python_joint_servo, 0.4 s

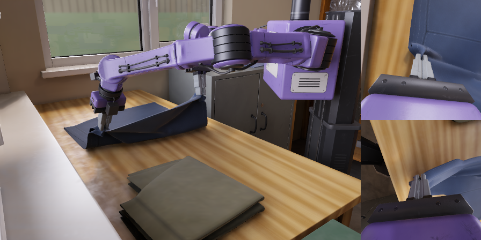R joints 92 20 94 105 71 92 -70, 388 77 941, -8 29 -95, 80 59 11, 4. L joints 98 39 67 65 95 61 -47, 696 252 871, 35 -27 -90, -75 -66 -10, 5. Torso joints 687. Base. Camera 354 1099 1188, 10 -94 -33, -99 -10 -2
right.servo_j([1.603, 0.341, 1.644, 1.839, 1.247, 1.613, -1.214])
right.gripper.move(0.004)
left.servo_j([1.718, 0.687, 1.172, 1.140, 1.658, 1.061, -0.814])
left.gripper.move(0.005)
torso.move(0.687)
base.move(0.000, 0.000, 0.000)

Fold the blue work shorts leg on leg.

right.servo_j([1.615, 0.471, 1.723, 1.833, 1.346, 1.630, -1.339])
right.gripper.move(0.005)
left.servo_j([1.753, 0.606, 1.161, 1.083, 1.630, 1.098, -0.776])
left.gripper.move(0.004)
